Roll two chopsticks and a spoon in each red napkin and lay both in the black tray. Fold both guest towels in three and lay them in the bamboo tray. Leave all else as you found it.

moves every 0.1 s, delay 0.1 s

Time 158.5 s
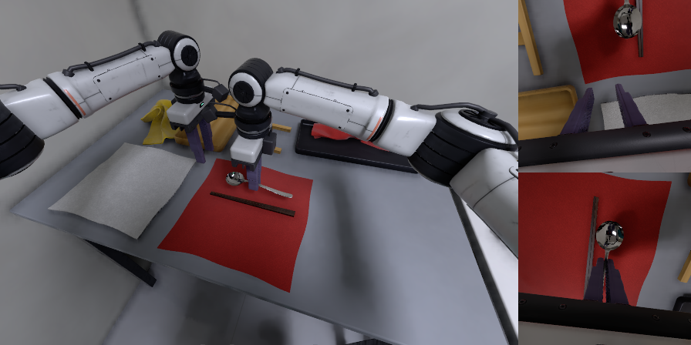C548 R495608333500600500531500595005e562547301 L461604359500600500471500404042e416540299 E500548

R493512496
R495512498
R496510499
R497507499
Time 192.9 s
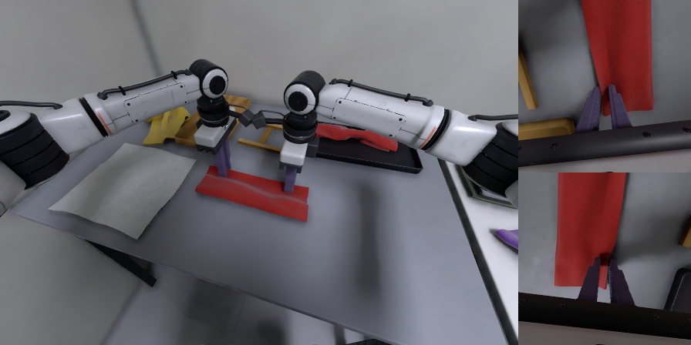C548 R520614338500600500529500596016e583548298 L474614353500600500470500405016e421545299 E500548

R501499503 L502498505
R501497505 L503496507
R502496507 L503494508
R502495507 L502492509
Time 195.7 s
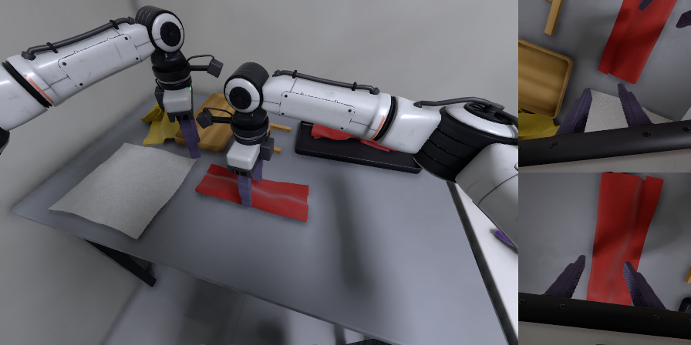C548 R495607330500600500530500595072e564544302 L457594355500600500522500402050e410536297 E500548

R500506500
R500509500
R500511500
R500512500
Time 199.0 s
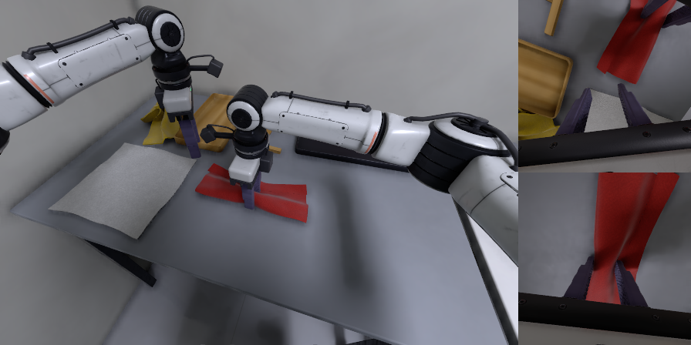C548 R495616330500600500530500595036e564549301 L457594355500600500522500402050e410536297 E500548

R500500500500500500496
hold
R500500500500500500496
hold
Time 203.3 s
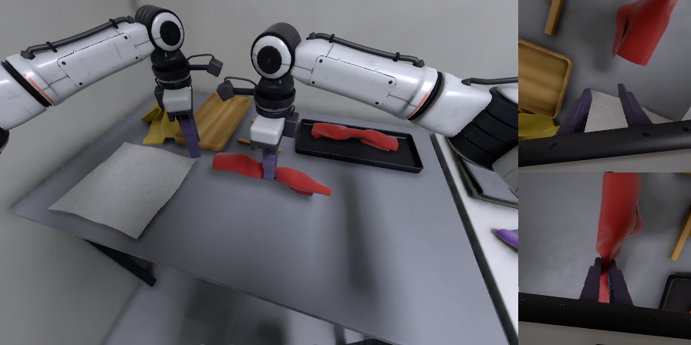C548 R507594333500600500530500595013e573538301 L457593355500600500522500402050e410535297 E500548

R523496497
R526499496
R527500495499499500500
R528500495
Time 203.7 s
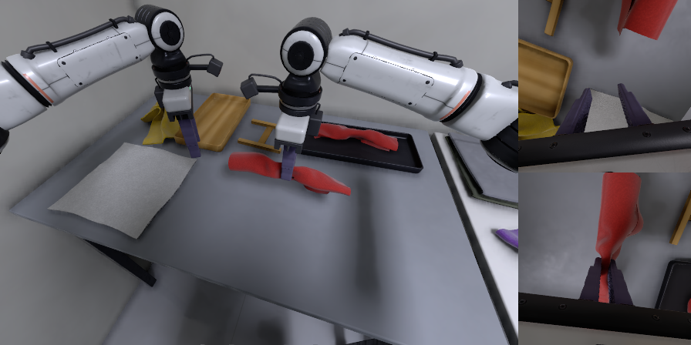C548 R519593331500600500528500596013e585538298 L457593355500600500522500402050e410535297 E500548

R528500495
R528500494500499499500
R528500494e524498488
R528500495e524498487
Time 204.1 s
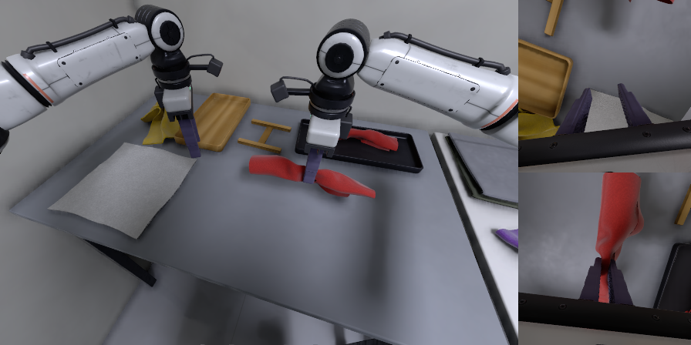C548 R531594328500600500527500596013e596539293 L457594355500600500522500402050e410536297 E500548

R528500495499499500500e524499486
R528500495
R527498495500499500500
R527499494
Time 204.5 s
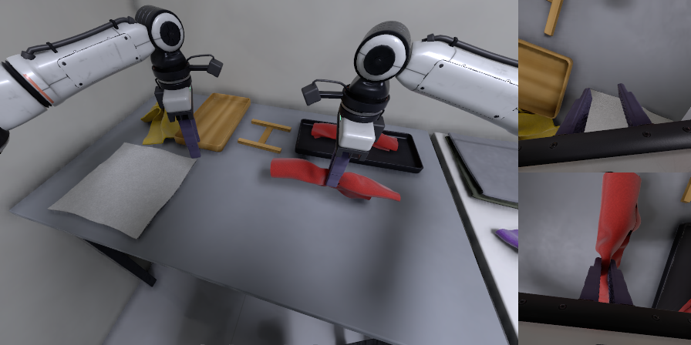C548 R542593326500600500526500596013e604539288 L457594355500600500522500402050e410536297 E500548

R528500495
R528500495499499499500
R525500495
R521500496500499500500
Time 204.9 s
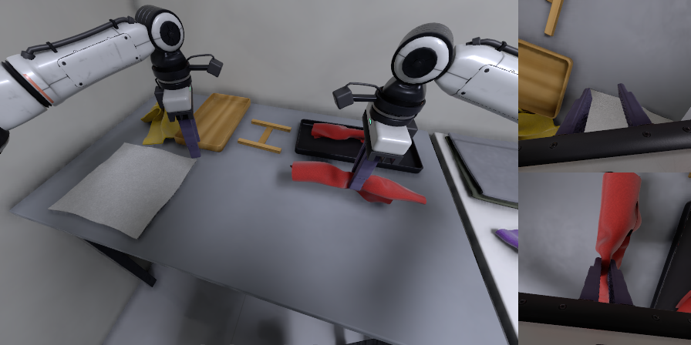C548 R554593324500600499525500597013e613539281 L457594355500600500522500402050e410535297 E500548

R515500497
R510500498
hold
hold
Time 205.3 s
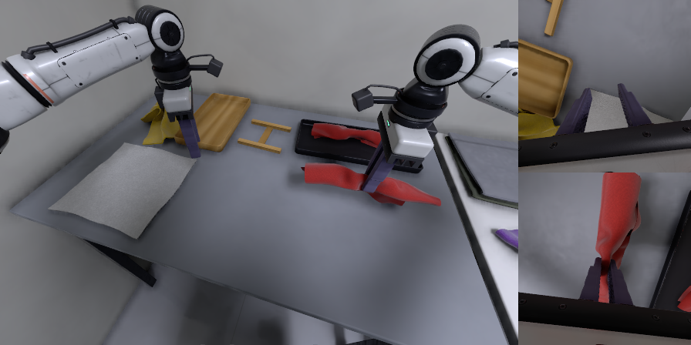C548 R560593323500600500524500597013e617539276 L457594355500600500522500402050e410535297 E500548

hold
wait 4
R500501501
R501503503501500500500
R502507506
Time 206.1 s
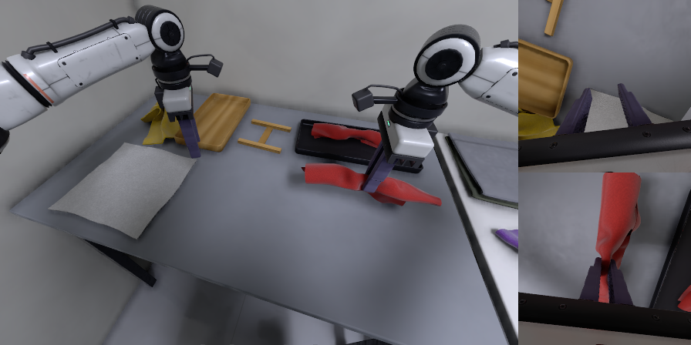C548 R560594323500600500524500597013e617539276 L457594355500600500522500402050e410535297 E500548

R503510509501500500500
R503512511502500500500
R504513512503500499500
R504514512
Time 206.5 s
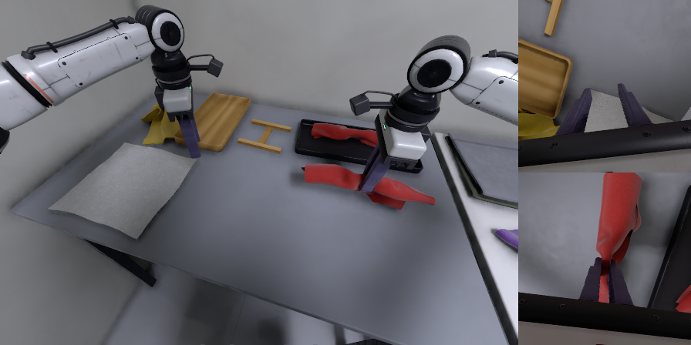C548 R561598327501600502524498597013e617541277 L457594355500600500522500402050e410535297 E500548

R504514513502500500500
R504513513503499500500
R504512512504500499500
R504511512504500499500
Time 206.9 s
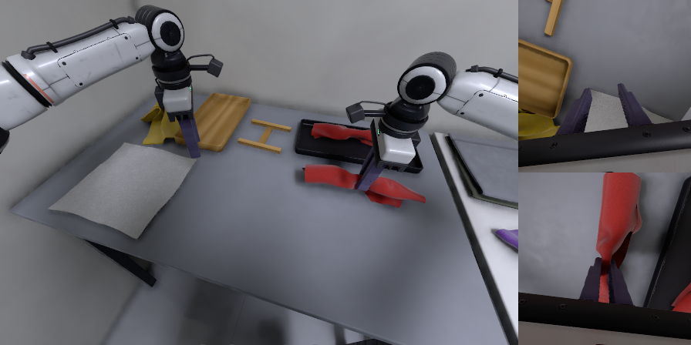C548 R563604332501600505524495597013e616543277 L457594355500600500522500402050e410535297 E500548

R504510513504500499500e499500501
R504509514504500499500
R504506514504500499500
R504504515504500499500
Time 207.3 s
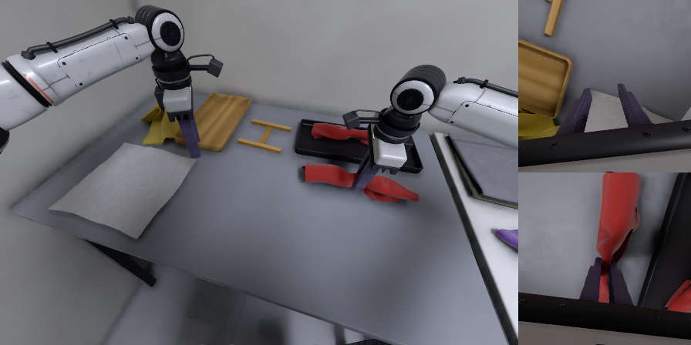C548 R565609339503599511524489596013e615544278 L457594355500600500522500402050e410535297 E500548

R504502515504500499500
R504502515504500499500
R505501515504500499500
R505499515504500499500
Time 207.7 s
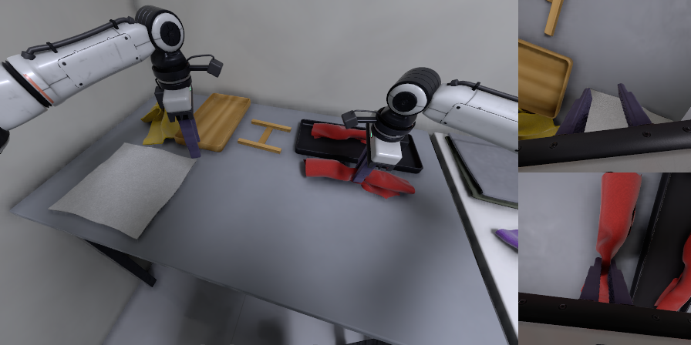C548 R567610345504599516524483596013e615545279 L457594355500600500522500402050e410536297 E500548

R504497515504500500500
R504494514504500500500
R504492513504500499500
R503492513503500499500
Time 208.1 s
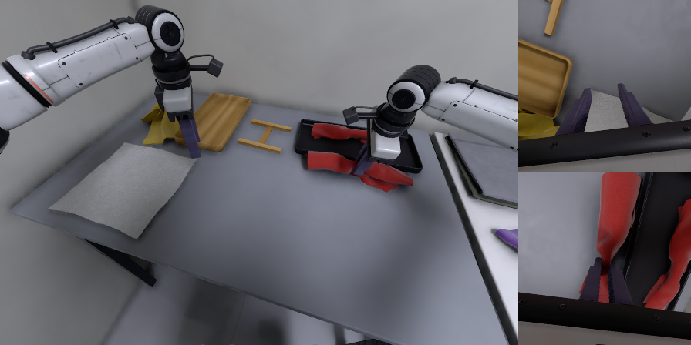C548 R569609352505597522523477595013e614545279 L457594355500600500522500402050e410536297 E500548

R503493513503500499500
R504495514504500499500
R505497515504500499500
R505499515504500499500
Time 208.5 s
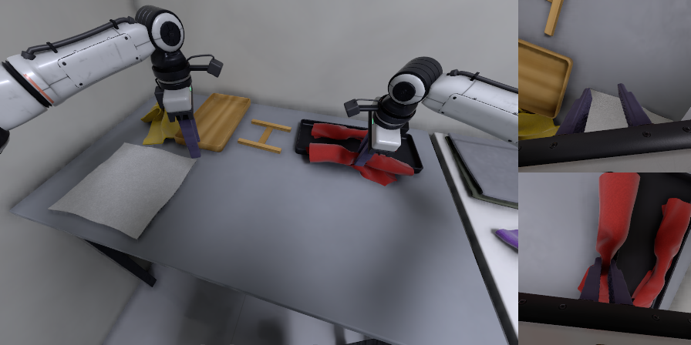C548 R570606357507596526523473593013e613544281 L457594355500600500522500402050e410536297 E500548

R505500515504500499500
R504501514503500499500
R505501514503500499500
R504502513503500500500
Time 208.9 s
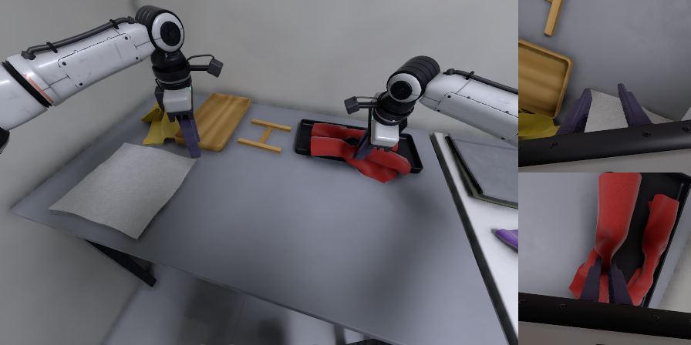C548 R573606364508595531523468592013e611545282 L457594355500600500522500402050e410536297 E500548

R503503512503500500500
R503503511
R503503510502500499500
R503503509e497498503
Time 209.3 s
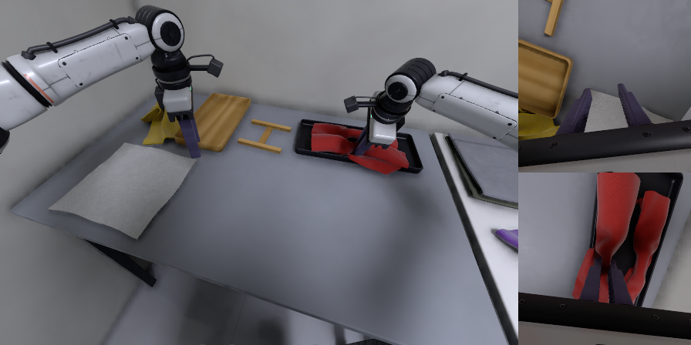C548 R574607369509594534522465591013e610545283 L457594355500600500522500402050e410536297 E500548

R502503507501500500500
R502501505501500500500
R501501503
hold
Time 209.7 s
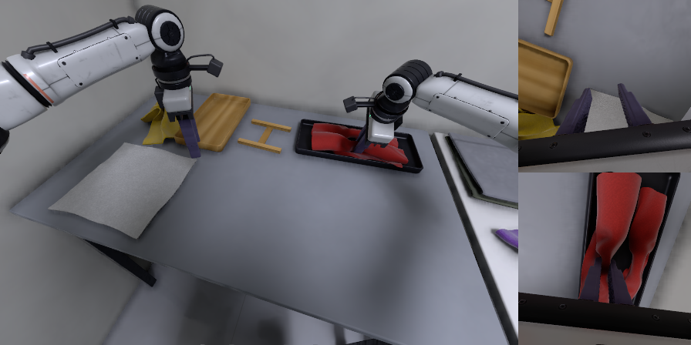C548 R575609372509593536522463590013e608545284 L457594355500600500522500402050e410535297 E500548

R500500501
hold
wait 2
R500500501
R501501502
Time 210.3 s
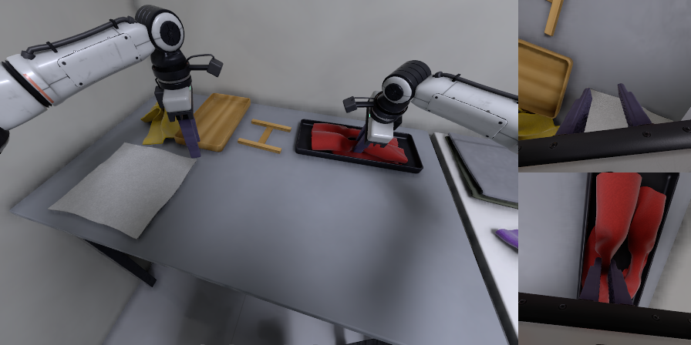C548 R575609373509593536522463590013e608545284 L457594355500600500522500402050e410535297 E500548

R501502503
R501503504
R501504504
R501504503
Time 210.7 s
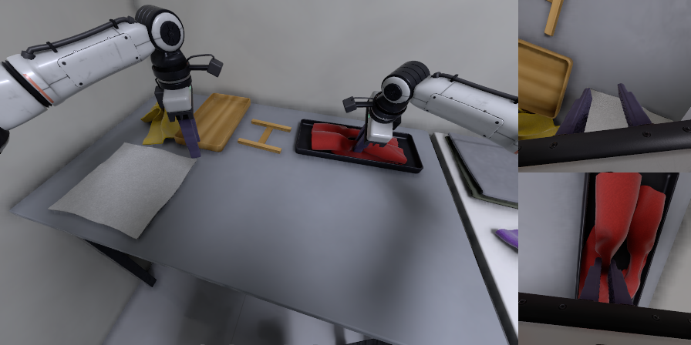C548 R576610374509593536522463590013e607546285 L457594355500600500522500402050e410535297 E500548

R501504503
R501505502
R500505501
R500503501
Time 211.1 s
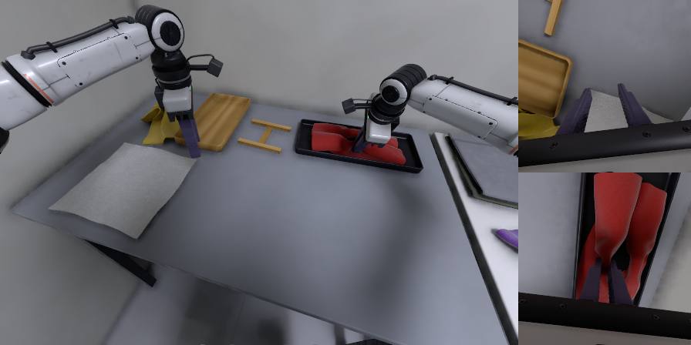C548 R576612375509593536522463590013e606547285 L457594355500600500522500402050e410535297 E500548

R500502500
hold
hold
hold
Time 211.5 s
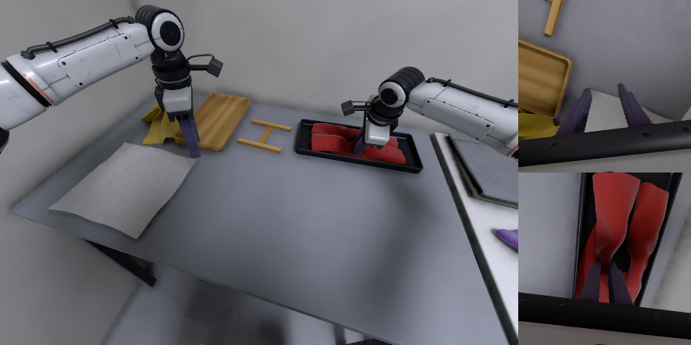C548 R576613376509593536522463590013e606547285 L457594355500600500522500402050e410535297 E500548

R500500500500500500517
hold
hold
hold
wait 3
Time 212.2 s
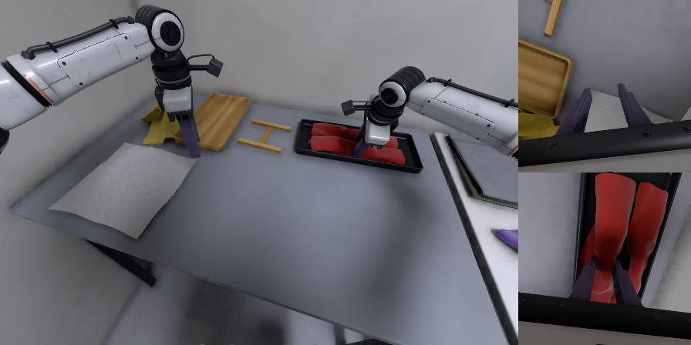C548 R576612376509593536522462590030e606547285 L457594355500600500522500402050e410535297 E500548

R501501500
hold
R500500500
R500499500
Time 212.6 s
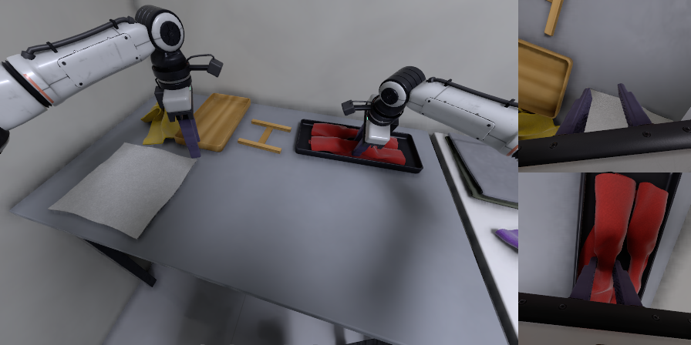C548 R576612376509593536522463590030e606547285 L457594355500600500522500402050e410535297 E500548

R500498500
R500495500
R499492498
R499489496
R499487495
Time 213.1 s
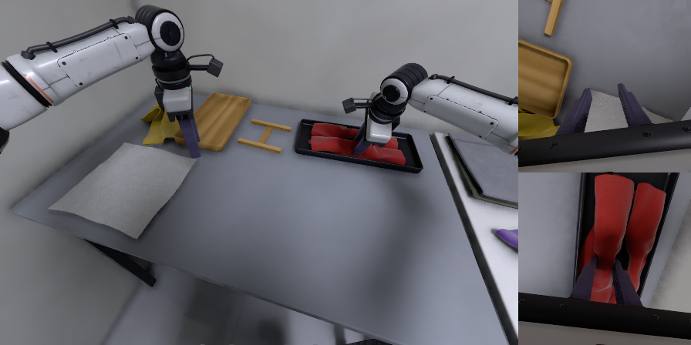C548 R576610375509593536522462590030e607546285 L457594355500600500522500402050e410535297 E500548

R498485495
R498485494
R496486493499499500500
R491487493498498500500
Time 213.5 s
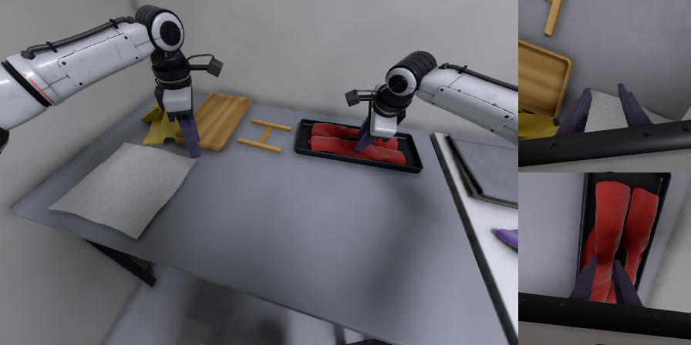C548 R575603372509593536522462590030e609543284 L457594355500600500522500402050e410535297 E500548

R484488492496497500515
R478489491494495500500
R475490490493494500500
R473491490493493500500e486490511
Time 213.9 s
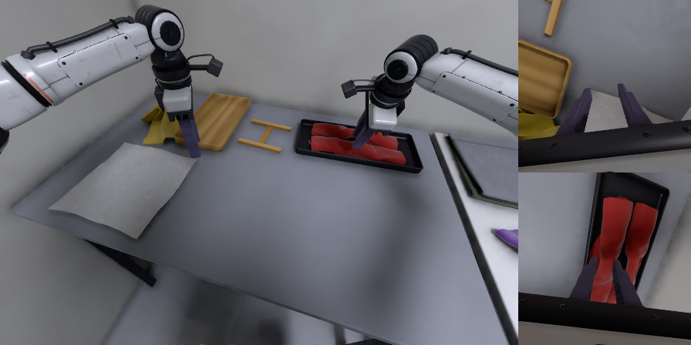C548 R569599369508595532518467593030e606541286 L457594355500600500522500402050e410535297 E500548

R471491489492493500500
R471491489492493500500
R471492489493493500500
R472491489493494500500
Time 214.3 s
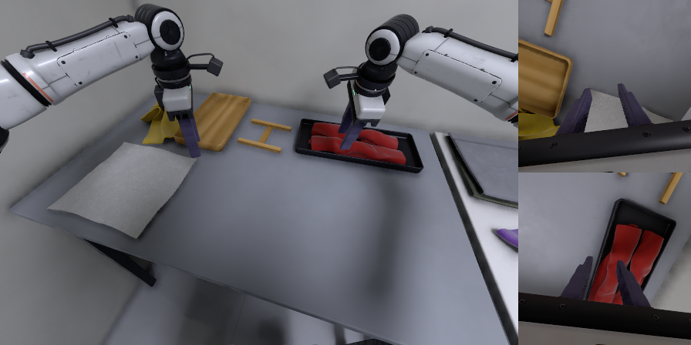C548 R555594364505598520506480598045e597537292 L457593355500600500522500402050e410535297 E500548

R473491490493494500500
R476492491493494500500
R481494493495495500500
R487496495497497500500
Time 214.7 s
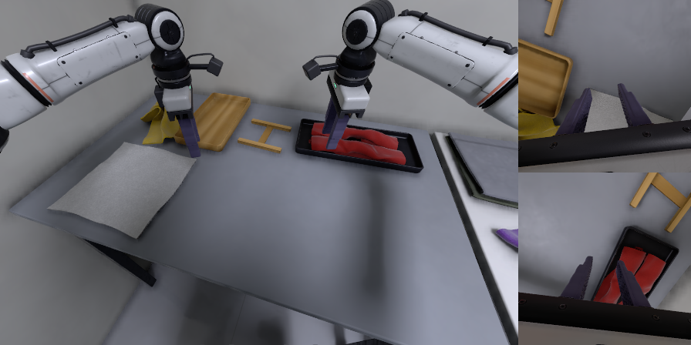C548 R545591360503599511498489599045e591535296 L457593355500600500522500402050e410535297 E500548

R493498497
hold
hold
hold
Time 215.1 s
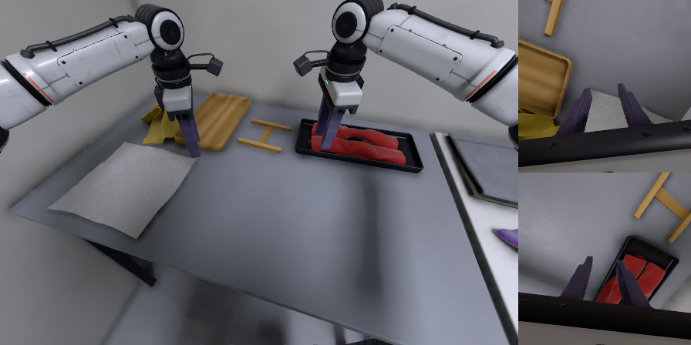C548 R541589358503600509495492600045e588535297 L457593355500600500522500402050e410535297 E500548

L499500500
R501501500 L498500499500499500500 B500500498
R503501499 L498500499 B500500495
R505500498 L497500499 B500500492
R505500498499501500500 L496500499500499500500 B500500490
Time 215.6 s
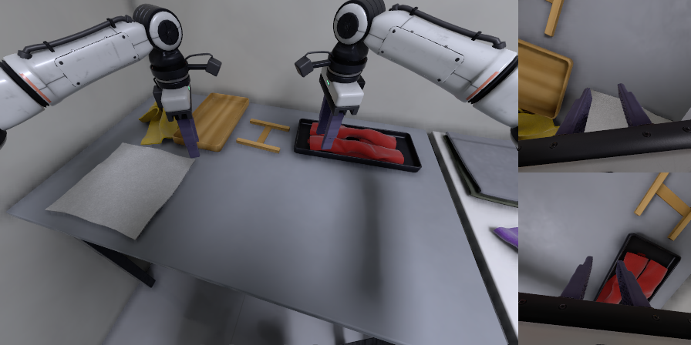C548 R542589358503600509495491600045e589535296 L456593354500600500523500403050e409535296 E500548

R505500499 L493500498 B500500489
R505500499500501500500 L490500497500498500500e493496497 B500500487
R505500499 L489500496500498500500 B500500484
R505500499500501500500 L488499496500498500500 B500500482
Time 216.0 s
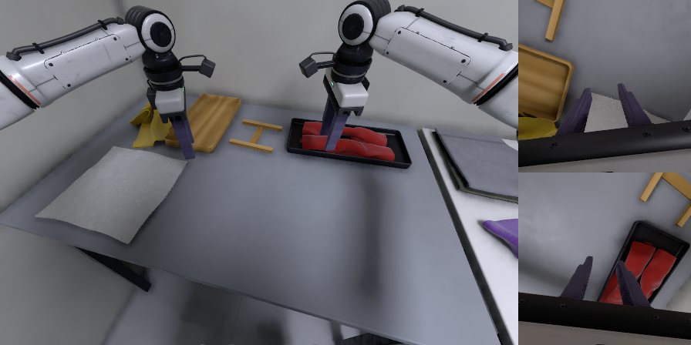C548 R544590358503600508497492600045e589536297 L453594353500600500525500403050e406536295 E500548

R504500498500501500500 L486501495499497500500 B500500481
R503500498500501500500 L484500494500496500500 B500500480
R503500499 L482500493500496500500 B500500479
R503500500500501500500 L481500493500496500500 B500500478
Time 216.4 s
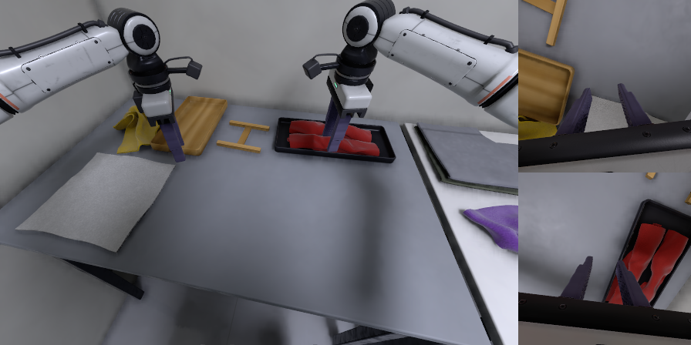C548 R546590357503600508498492600045e592536295 L445594351500600500530500405050e400536292 E500548

R503500500 L480500493500496500500 B500500477
R502500499 L480500492500496500500 B500500477
L480500490499496500500 B500500477
L479500490499496500500 B500500477
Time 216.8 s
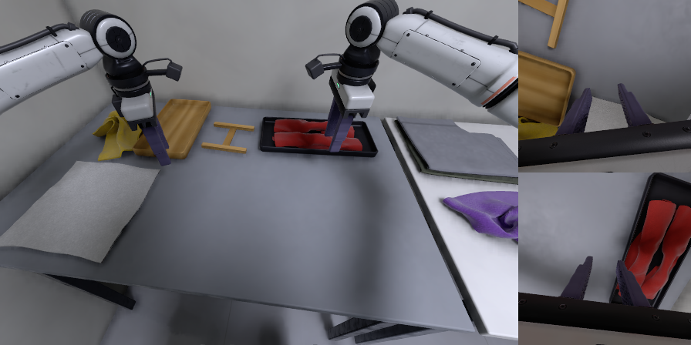C548 R547590357503600508499492600045e592536296 L438594348500600501535500406050e393536287 E500548

L479500490500495500500 B500500478
L480500489500495500500 B500500479
R499499500 L480500489500496500500 B500500480
R498500501 L481500490499496500500 B500500480
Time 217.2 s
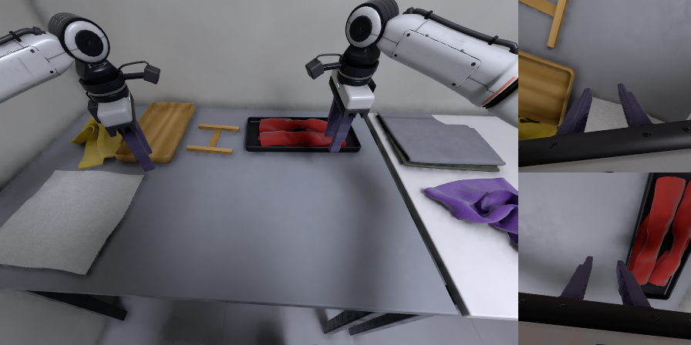C548 R547590357503600508499492600045e592536296 L429594343500600501542500409050e386537281 E500548

R498500501 L482500490499496500500e488496489 B500500482
R498500501500499500500 L483500490500496501500 B500500484
R496499501 L484500490500497500500 B500500486
R495499501 L486500491500497500500 B500500487
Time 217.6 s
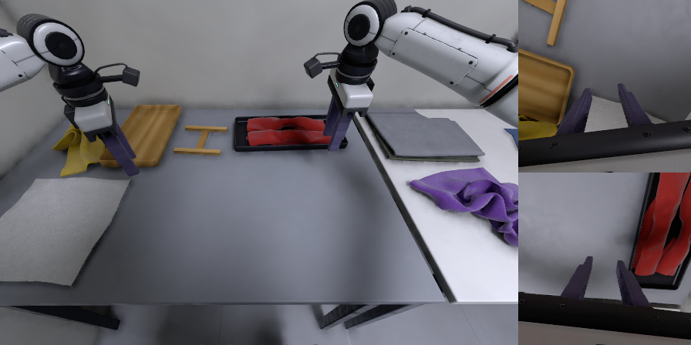C548 R546590357503600508498492600045e591536296 L421593338500600500547500412050e381536276 E500548

R496500502500499500500 L488500493500497500500 B500500489
R496500502 L490500493500498500500 B500500492
R495500501500499500500 L491500494499498500500 B500500495
R494500501500499500500 L492500495499498500500 B500500497
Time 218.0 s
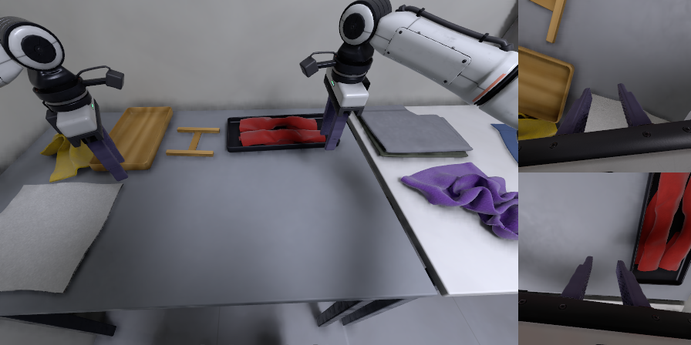C548 R543590358503600508497492600045e590535296 L416593335500600500551500414050e377536271 E500548

R494500502500499500500 L494500496
R495500502500499500500 L496501497500499500500
R496500501 L497500498
hold
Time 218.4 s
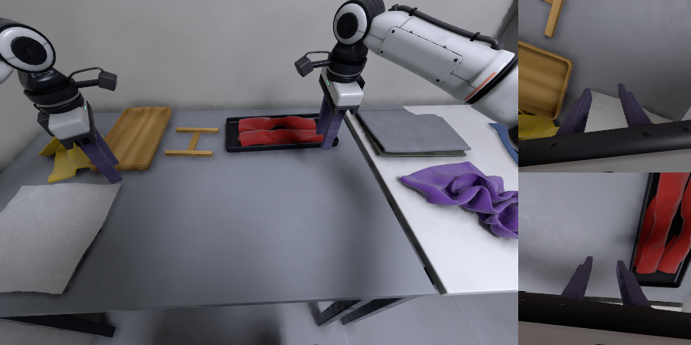C548 R541590358503600508495492600045e588535297 L413594333500600500552500415050e376536270 E500548

hold
L500500500
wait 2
L499501498500501500540
L497504494500504500540
L494507489500507500540
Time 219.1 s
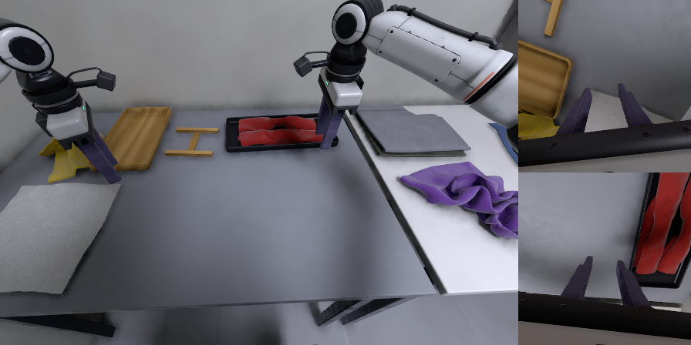C548 R541590358503600508495492600045e588535297 L413594333500600500552500415050e375536269 E500548

L491510484500510500540
L489513480500512500540
L487514477500514500538
L487515476500515500500
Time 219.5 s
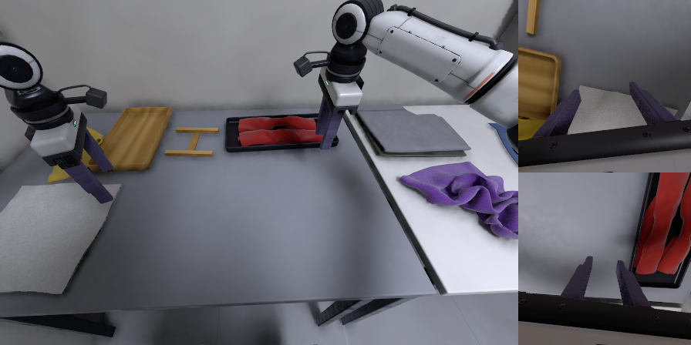C548 R541590358503600508495492600045e588535297 L409599325500600500537500407111e369538259 E500548

L487515476500514500500
L487515477500514500500
L488515477499514500500
L490514481499511500500
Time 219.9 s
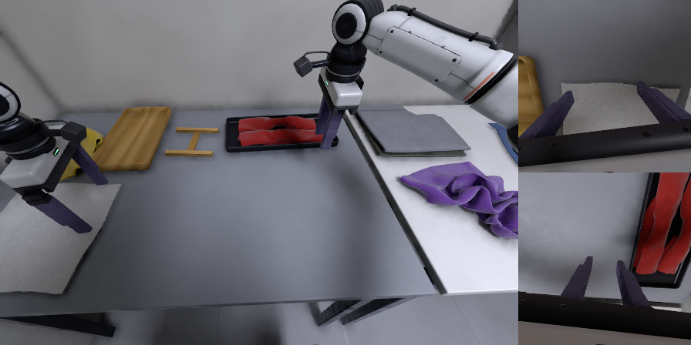C548 R541590358503600508495492600045e588535297 L403605315500600501515501401120e365539248 E500548

L492512486500508500500
L494511491500505500500
L497510495
L499509497
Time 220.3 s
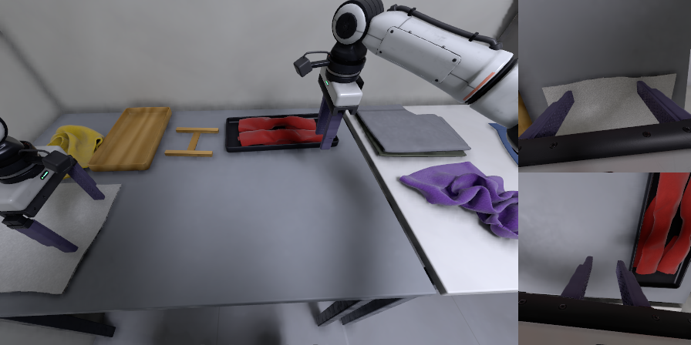C548 R541590358503600508495492600045e588535297 L400610309500600500504500400120e364539243 E500548

L499509498
L499508498
L499507499
L500505500500501500500
